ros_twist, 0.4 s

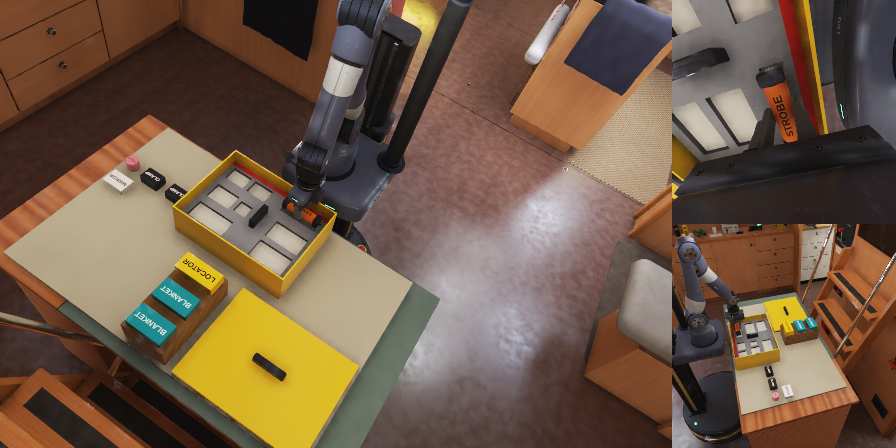R 264 42 118, -1 0 -100, -100 0 1, 27. Base. Camera 985 354 1191, -56 -16 -81, -52 83 19

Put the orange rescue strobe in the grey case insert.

twist: {linear: {x: 0.001, y: 0.000, z: -0.007}, angular: {x: 0.00, y: 0.00, z: 0.00}}
gripper: {position: 0.021}
cmd_vel: {linear: {x: 0.000, y: 0.000}, angular: {z: 0.000}}
